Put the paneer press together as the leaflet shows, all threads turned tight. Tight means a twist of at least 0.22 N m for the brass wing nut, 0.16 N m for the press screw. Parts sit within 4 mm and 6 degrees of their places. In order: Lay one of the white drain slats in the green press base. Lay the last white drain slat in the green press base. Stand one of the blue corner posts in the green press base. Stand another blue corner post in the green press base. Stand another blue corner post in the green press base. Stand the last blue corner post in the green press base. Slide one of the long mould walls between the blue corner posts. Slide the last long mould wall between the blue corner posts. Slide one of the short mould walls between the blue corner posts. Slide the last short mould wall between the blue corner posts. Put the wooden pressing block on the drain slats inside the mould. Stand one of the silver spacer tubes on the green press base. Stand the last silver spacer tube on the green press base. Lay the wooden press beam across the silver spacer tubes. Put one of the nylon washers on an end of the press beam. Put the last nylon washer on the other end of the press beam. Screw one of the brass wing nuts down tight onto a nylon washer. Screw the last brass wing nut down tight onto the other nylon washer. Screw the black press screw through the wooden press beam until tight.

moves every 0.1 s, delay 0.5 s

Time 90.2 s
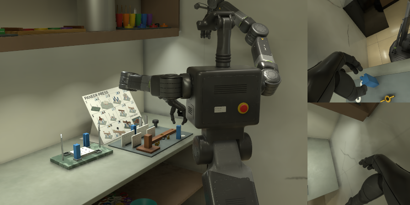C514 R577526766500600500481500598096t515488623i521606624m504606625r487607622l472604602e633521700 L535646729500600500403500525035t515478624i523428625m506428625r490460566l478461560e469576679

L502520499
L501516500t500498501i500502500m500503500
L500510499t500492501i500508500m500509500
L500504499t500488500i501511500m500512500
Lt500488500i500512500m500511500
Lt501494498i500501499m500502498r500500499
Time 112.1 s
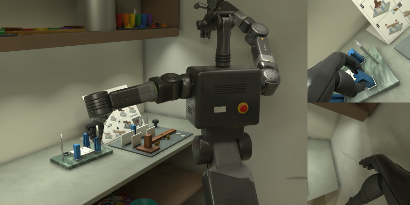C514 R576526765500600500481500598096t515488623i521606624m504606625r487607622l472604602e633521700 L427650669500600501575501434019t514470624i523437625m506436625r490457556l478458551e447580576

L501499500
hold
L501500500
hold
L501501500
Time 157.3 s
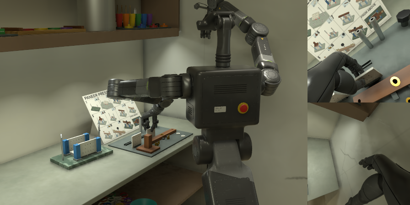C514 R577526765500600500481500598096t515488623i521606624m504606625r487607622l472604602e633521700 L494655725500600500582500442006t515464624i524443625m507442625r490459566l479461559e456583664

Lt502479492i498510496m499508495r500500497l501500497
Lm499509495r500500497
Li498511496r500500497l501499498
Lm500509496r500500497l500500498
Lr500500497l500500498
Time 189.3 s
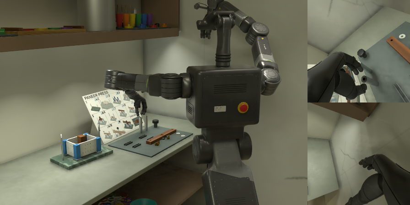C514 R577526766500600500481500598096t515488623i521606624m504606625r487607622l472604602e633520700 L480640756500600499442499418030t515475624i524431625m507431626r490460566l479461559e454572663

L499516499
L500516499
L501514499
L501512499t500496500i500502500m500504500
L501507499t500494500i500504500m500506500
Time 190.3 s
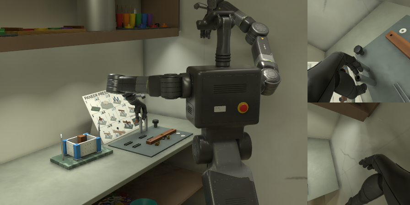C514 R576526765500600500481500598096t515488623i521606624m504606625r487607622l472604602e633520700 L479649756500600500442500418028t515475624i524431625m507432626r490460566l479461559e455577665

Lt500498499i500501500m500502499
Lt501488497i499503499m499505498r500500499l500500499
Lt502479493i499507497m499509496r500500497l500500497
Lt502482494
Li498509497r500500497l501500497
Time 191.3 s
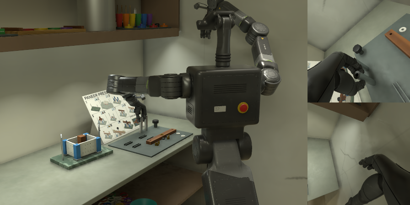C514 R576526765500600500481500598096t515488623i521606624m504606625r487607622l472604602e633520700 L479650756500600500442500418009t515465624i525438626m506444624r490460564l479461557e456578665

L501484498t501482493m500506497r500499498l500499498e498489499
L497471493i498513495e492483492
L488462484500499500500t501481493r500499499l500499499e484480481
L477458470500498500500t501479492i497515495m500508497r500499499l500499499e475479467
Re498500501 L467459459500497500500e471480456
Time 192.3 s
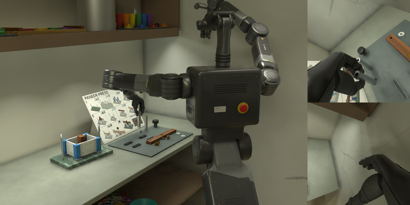C514 R577526766500600500481500598096t515488623i521606624m504606625r487607622l472604602e633521700 L475637750500600500443500418008t515464624i525438625m506444625r490459557l478458551e450570657

L457471446500497500500
L456474445499497500500
L456476445499498500500
L457482447499498500500
L461488452500497500500
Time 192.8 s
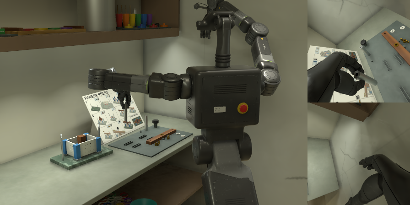C514 R576526765500600500481500598096t515488623i521606624m504606625r487607622l472604602e633521700 L456621725500600500448500415008t515464624i524438626m506445625r490458556l478458551e439565629

L470496462
L480504475
L490507487499500500500
L496505495
Lt503479492i497515494m499507496r500499500
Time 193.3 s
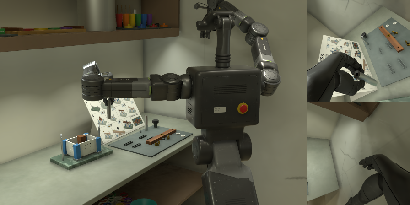C514 R576526765500600500481500598096t515488623i521606624m504606625r487607622l472604602e633521700 L436609698500600500452500412008t515464624i524438626m506445625r490458556l478458551e438570604

hold
hold
L500498499501499500500
L499498499503499499500
L498498499504500498500
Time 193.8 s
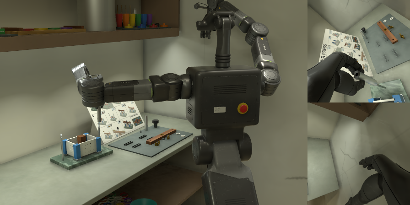C514 R576526765500600500481500598096t515488623i521606624m504606625r487607622l472604602e633521700 L427610686500600500454500411008t515464624i524438626m506445625r490458556l478458551e440573595

L498498499504500498500i497516494m501505498
hold
hold
hold
hold
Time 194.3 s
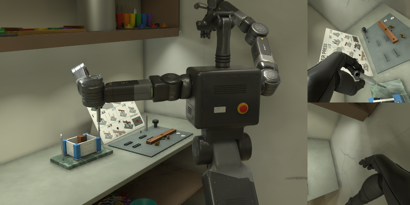C514 R577526765500600500481500598096t515488623i521606624m504606625r487607622l472604602e633521700 L427610686501600501455502411007t515465624i524439625m505446624r490457556l478458551e440573595

hold
L501499500
L500500501
L500502501
L500504500
L501505499
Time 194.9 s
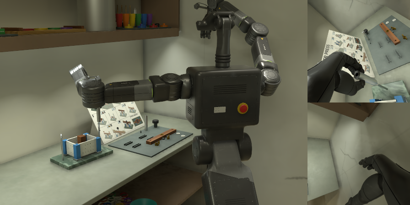C514 R577526765500600500481500598096t515488623i521606624m504606625r487607622l472604602e633521700 L426610686502600505455506411007t515465624i525439625m506445625r490457556l478458551e440574593

L501505499
L501504500
L501504500
L501505500
L502505499t504479492i496517493
L501505499
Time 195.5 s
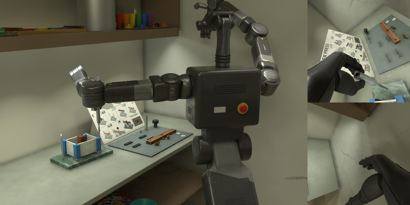C514 R576526765500600500481500598096t515488623i521606624m504606625r487607622l472604602e633521700 L426612687502600505455505411007t515465624i525439625m506445625r490457556l478458551e440574594

L501505499
L501505500
L502505500
Lt502479491m500504498
L501500499
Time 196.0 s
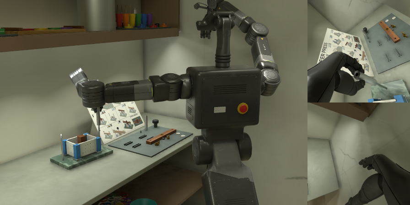C514 R576526765500600500481500598096t515488623i521606624m504606625r487607622l472604602e633521700 L426615687502600505455506411008t515465624i525439625m506445625r490457556l478458551e440574594

hold
hold
hold
L502505499501500501500
L503512498503500502500
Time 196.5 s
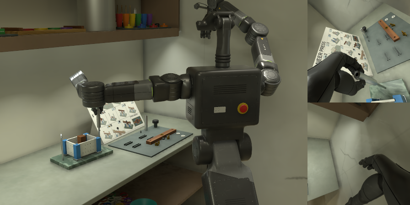C514 R576526765500600500481500598096t515488623i521606624m504606625r487607622l472604602e633521700 L426618687502600505455505411008t516465624i524439625m506446625r490457556l478458551e440574593

L503518498
L502520498
L501521499
L501523499
L501523500
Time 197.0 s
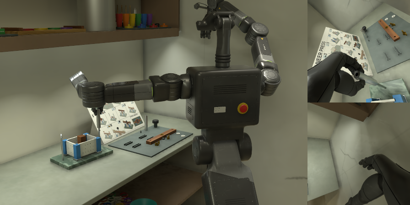C514 R577526765500600500481500598096t515488623i521606624m504606625r487607622l472604602e633521700 L426620687502600506455506411008t515465624i524439625m506445625r490457556l478458551e440574593

L501523500
L501523500
L501523499
L502522499
L501520499
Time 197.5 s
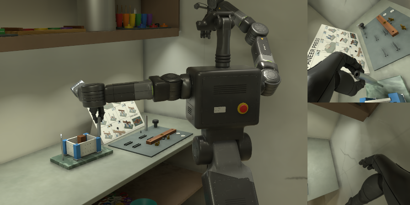C514 R576526765500600500481500598096t515488623i521606624m504606625r487607622l472604602e633521700 L426631686501600507455507411008t515465624i524439625m506445625r490457556l478458551e440574592

L501515500
L501510499
hold
Lt502480492i497518492m500503498
hold
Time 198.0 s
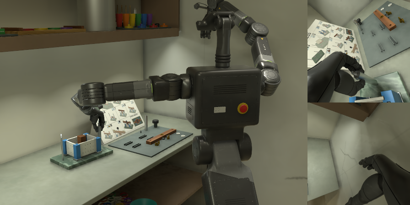C514 R576526765500600500481500598096t515488623i521606624m504606625r487607622l472604602e633521700 L426642686501600507455507411008t515465624i524439625m506445625r490457556l478458551e440574594

L501499500
hold
hold
L501498499t502490497i497509497m500502499
L501497499t501500500i499500500m500501500
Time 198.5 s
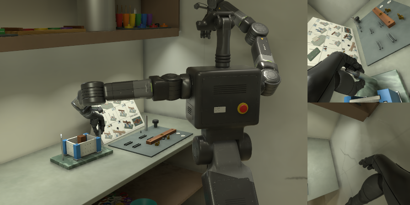C514 R577526765500600500481500598096t515488623i521606624m504606625r487607622l472604602e633521700 L426646686501600508455507411008t515465623i525439625m506445625r490457556l478458551e439573596

Lt500501500i500499500m500499500
Lt500501500i500499500m500498500
L502498500t500502500i500499500m500497500
Lt500502500i500498500m500497500
Lt500507500i500493500m500489500r500501502l500501503
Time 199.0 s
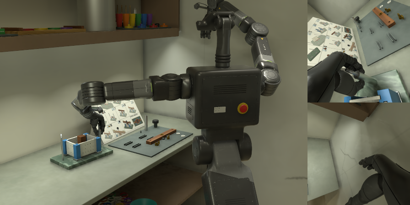C514 R577526765500600500481500598096t515488623i521606624m504606625r487607622l472604602e633521700 L426647686501600508455507411008t514465624i525439625m507444625r490457556l478458551e439573596

Lt501506500i499494500m500491500r500502506
Li499497500r500500505l501502506
L501493499r500501503l500501503
L501483499t501501500i499501500r500500502l500500503
L501468500r500500502l500500502
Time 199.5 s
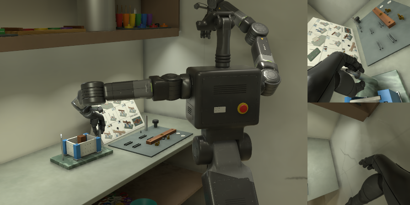C514 R576526765500600500481500598096t515488623i521606624m504606625r487607622l472604602e633521700 L426646686501600508455507411015t514468624i525436625m507440625r490457556l478458551e439573596

L502453501t500501501r500500502e503503491
L511449512t500502501i500499500m500499500r500500502e501502500
L527458531499499500500l501500501
L541473548498498500500r500500502
L548487557498497501500r500501501
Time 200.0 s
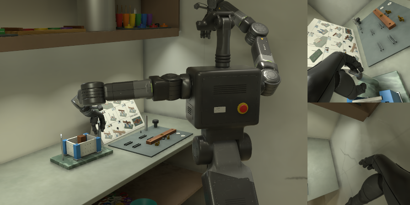C514 R576526765500600500481500598096t515488623i521606624m504606625r487607622l472604602e633521700 L426642686501600508455507411027t515474624i524431625m507432625r490459563l478460557e440573595

L551497559498497501500r500501501l500501501
L551502559499497500500
L550506557499498500500e507485562
L550508557499498500500
L550510558499497500500
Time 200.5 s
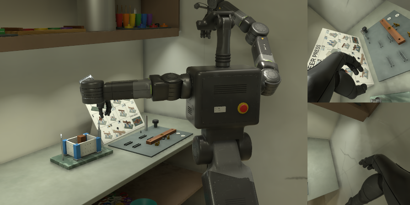C514 R577526765500600500481500598096t515488623i521606624m504606625r487607622l472604602e633521700 L436624700500600506456506410030t515476625i524431625m507431625r490459565l479460559e439572599

L549512556499497500500
L549514557499497500500e529497564
L548516556500497500500e535499563
L545517552500497500500
L540518546500498500500
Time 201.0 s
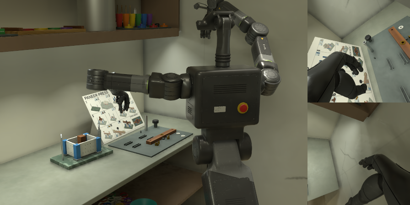C514 R576526765500600500481500598096t515488623i521606624m504606625r487607622l472604602e633521700 L459626730500600503460502409030t515476625i524431625m507431625r490460566l478461560e439565628

L531518536500498500500
L521516524500498501500
L511512513
L504505505
hold
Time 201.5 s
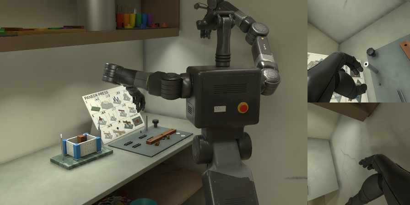C514 R577526766500600500481500598096t515488623i521606624m504606625r487607622l472604602e633520700 L480634758500600500464500407030t515476625i524431625m507431625r490460566l478461560e452564660

L500498499
hold
L501500499
L501504499
L500510499
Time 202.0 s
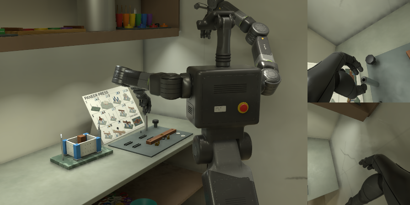C514 R577526765500600500481500598096t515488623i521606624m504606625r487607622l472604602e633520700 L487641768500600500466500406030t515476625i524431625m507431625r490460566l478461560e462569673

L500515499
L501517499
L501515499
L501511499t500496500i500503500m500502500
L501507499t500494500i500505500m500505500
Lt500494500i500505500e502501501
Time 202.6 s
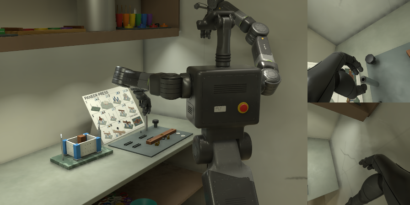C514 R577526765500600500481500598096t515488623i521606624m504606625r487607622l472604602e633520700 L487643768500600500466500406030t515476625i524431625m507431625r490460566l478461560e463570673

Lt500494500i500505500m500505500
Lt500495500i500505500m500505500
L501499499t500495500i500505500m500505500
Lt500499500i500505500m499500500
Lt500497499i500501500m500501500
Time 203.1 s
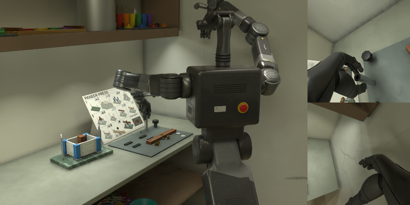C514 R577526766500600500481500598096t515488623i521606624m504606625r487607622l472604602e633520700 L487650768500600500466500406024t515473625i524433625m507433625r490460566l478461560e464574674

Lt501487496i499504498m500505498r500500499l500499499
Lt502479493i498508497m500509497r500500497l501500497
Lt502484495i498507498m499507497l501499497
Lt502483494i498509497m499508496r500500497
Lr500500497l501500498
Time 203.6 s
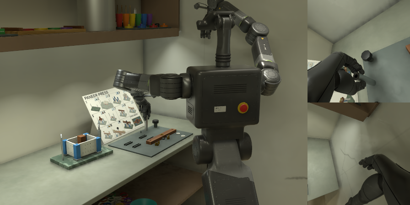C514 R577526765500600500481500598096t515488623i521606624m504606625r487607622l472604602e633520700 L487650768500600500466500406014t515468625i524440626m506439626r490460566l478461560e464574674

Lt502483494l500500498
Lt502482494r500500497l500500498
L500497499t502482493i498510496m500508496l500500498
L500488499t502481493r500499497l500499498
L499477497t503481493m500509496l500499498
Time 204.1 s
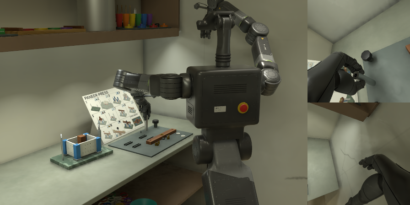C514 R577526765500600500481500598096t515488623i521606624m504606625r487607622l472604602e633521700 L487650768500600500466500406010t515465624i524440626m506440625r490460563l479460557e464574674

L492467489i498511496r500499498l500499498e487479489
L483462478t503480492r500499498e477474477
L470461465500499500500t503478491i498512496m500510496l500499499e469475464
L463464455t503477491r499499499e463480453
L457468449499498499500m500511495r499498499e463485446
L456471448499498499500t503478491i497513495
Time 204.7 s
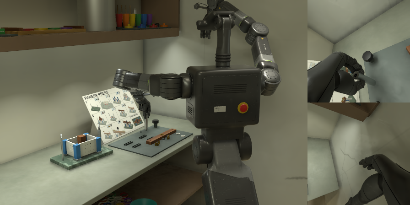C514 R576526766500600500481500598096t515488623i521606624m504606625r487607622l472604602e633521700 L487647768500600500466500406010t515465624i524440625m506440625r490459558l479459553e463572673

L455474447499498500500
L454475447500498500500
L454477446
L453478445499498500500
L454480446
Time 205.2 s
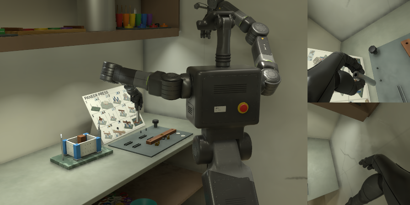C514 R576526765500600500481500598096t515488623i521606624m504606625r487607622l472604602e633521700 L473630750500600501467500406010t515464624i525440625m506439625r490458556l478458551e449561654

L454481445499498500500
L454482445
L453482445499498500500
L452483445
L452484445499498501500e507520463
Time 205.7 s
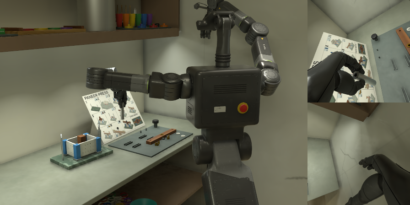C514 R576526765500600500481500598096t515488623i521606624m504606625r487607622l472604602e633521700 L452618724500600501471501404010t515464624i525440625m507440625r490457556l478458551e438563624

L452486445
L452488445500498500500
L452490444
L452491444499498500500
L453493445
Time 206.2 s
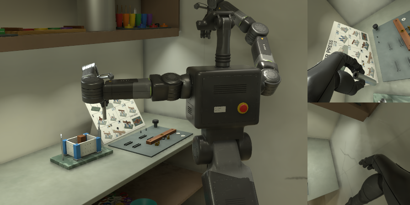C514 R576526765500600500481500598096t515488623i521606624m504606625r487607622l472604602e633521700 L430610696500600500474500404009t515464624i525440625m507440625r490457556l478458551e439572599

L453497446499498500500e503506494
L458502451e502504497
L464507458499498501500e501503499
L475512471499499501500t504478492
L485514483
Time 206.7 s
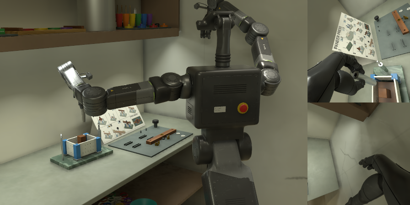C514 R576526765500600500481500598096t515488623i521606624m504606625r487607622l472604602e633521700 L408605668500600501476501403009t515464624i525440625m507440625r490457556l478458551e443580586

L495509493
L499503498
L501499500
hold
hold
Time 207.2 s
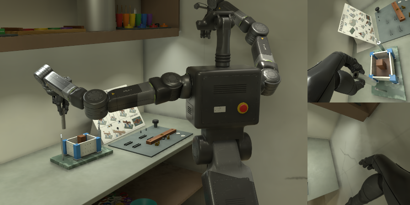C514 R576526765500600500481500598096t515488623i521606624m504606625r487607622l472604602e633521700 L390608646500600500479500402009t515464624i525440625m507440625r490457556l478458551e444582584

hold
hold
L501498501
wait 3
L501499499502500501500
L501499499503500501500
L501499498504500501500
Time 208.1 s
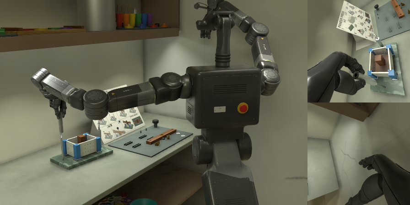C514 R577526765500600500481500598096t515488623i521606624m504606625r487607622l472604602e633521700 L389610644500600500479500402009t516464624i525440625m507440625r490457556l478458551e444582584

L501498498503500501500
hold
L501498499501500500500
hold
L501499500
hold
